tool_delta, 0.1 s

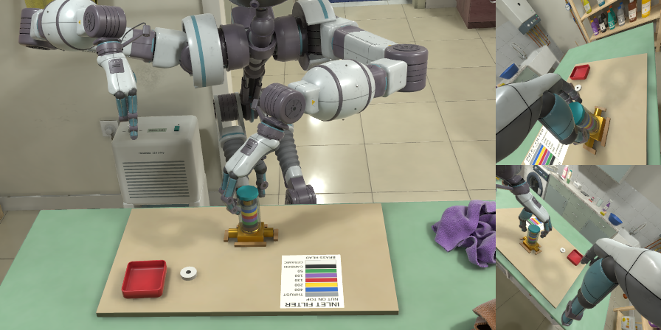R -355 811 1501, 0 100 0, 20 0 -98, 83, tips 21 -14 152, 22 126 154, 8 54 93. L -75 967 1352, 1 100 0, 77 -1 64, 63, tips 21 -16 154, 34 -99 155, 9 -100 155. Camera 1103, -4 54 84, 100 8 0

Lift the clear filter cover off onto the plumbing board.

R500500500500500500499t500500500i500504498m500500500 L500500503500501541494t500496500i500504500m500504500
